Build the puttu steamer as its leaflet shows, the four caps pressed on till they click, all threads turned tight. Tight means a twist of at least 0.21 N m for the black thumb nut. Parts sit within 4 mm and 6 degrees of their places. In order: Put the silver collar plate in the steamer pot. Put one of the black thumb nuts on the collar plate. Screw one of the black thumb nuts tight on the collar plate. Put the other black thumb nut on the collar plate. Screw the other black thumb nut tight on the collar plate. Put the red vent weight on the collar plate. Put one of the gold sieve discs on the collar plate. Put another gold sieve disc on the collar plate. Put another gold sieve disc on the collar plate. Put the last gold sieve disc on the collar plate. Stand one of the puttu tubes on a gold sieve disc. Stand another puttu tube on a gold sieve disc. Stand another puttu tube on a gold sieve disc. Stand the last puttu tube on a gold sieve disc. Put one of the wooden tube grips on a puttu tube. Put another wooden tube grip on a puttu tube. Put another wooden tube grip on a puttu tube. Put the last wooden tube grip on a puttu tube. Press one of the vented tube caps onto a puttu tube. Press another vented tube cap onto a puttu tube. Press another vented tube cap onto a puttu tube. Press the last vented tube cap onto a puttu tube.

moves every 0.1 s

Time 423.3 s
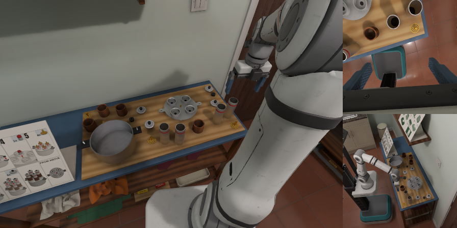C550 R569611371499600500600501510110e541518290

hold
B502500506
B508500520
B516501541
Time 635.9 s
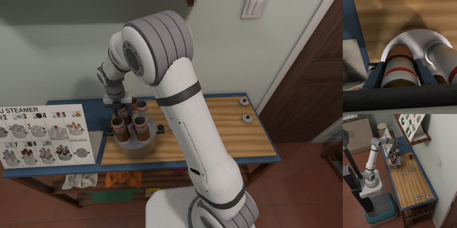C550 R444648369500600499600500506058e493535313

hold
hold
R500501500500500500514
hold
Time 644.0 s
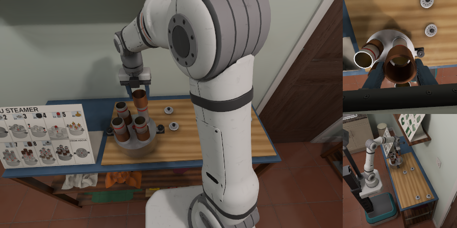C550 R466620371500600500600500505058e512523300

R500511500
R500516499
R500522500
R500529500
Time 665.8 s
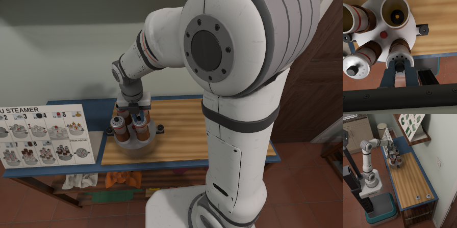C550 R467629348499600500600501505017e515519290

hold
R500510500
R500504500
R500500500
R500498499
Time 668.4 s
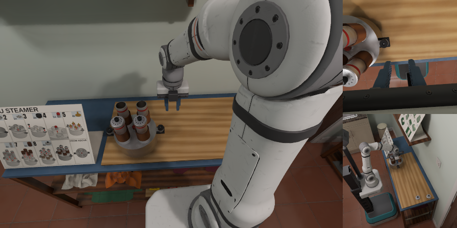C550 R502625359499600500600501505032e527517285

R552517517
R552517517
R553517517500500500500
R553517517
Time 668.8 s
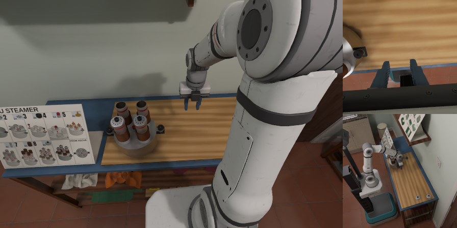C550 R523631366499600500600501505038e531518292

R553517517
R552517517
R552517517
R553517517
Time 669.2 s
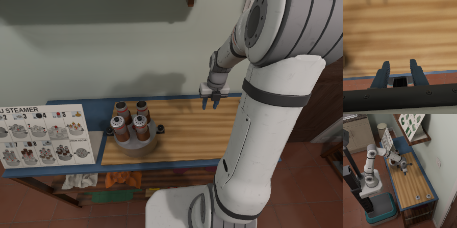C550 R544638373499600500600501505038e537521302

R553517517
R552517517
R552517517
R552517517
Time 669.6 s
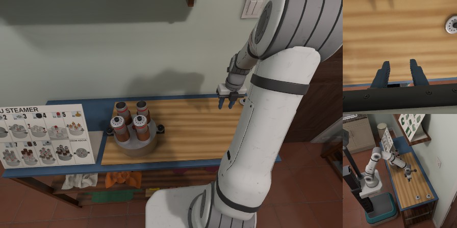C550 R565645380499600500600501505038e546526312

R552516517
R552516517
R552517517
R552518517
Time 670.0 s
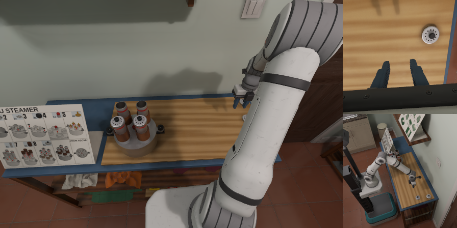C550 R586651387499600500600501505038e557534321

R550521516
R546525515
R537534512
R527540509
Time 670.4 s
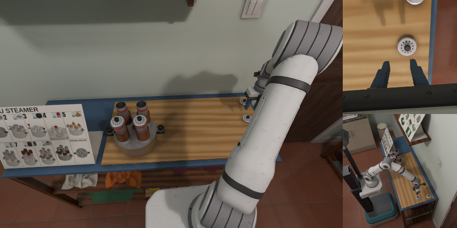C550 R604661393499600500600501505038e569545330

R514537504
R505527502
R500514500
R499505500
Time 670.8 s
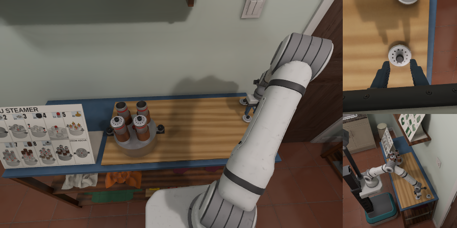C550 R608673394500600500600500505038e574553335

hold
hold
hold
R500506500
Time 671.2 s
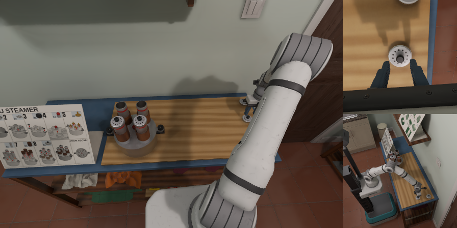C550 R608673394500600500600500505038e573553335

R500513501
R500518501
R500517501
R500515500
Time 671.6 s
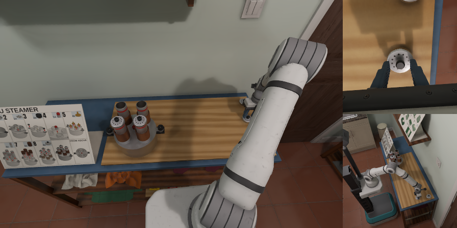C550 R608680394500600500600500505038e575556337

R500512500
R500507500
hold
hold
R500501499500500500462
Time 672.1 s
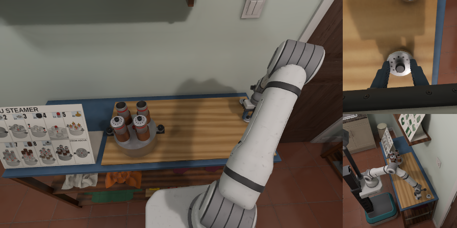C550 R608682395500600500600500505039e575558338

hold
hold
R501501500
hold
